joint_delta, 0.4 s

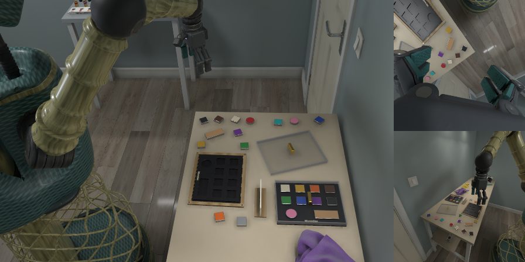R joints 152 21 38 112 -38 -62 49, 632 -74 329, 0 0 -100, 0 100 0, 112. Torso joints 578. Base. Camera 157 -1161 1136, 27 67 -69, 88 -46 -9

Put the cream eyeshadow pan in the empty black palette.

R500502499500499501499500 B502500511
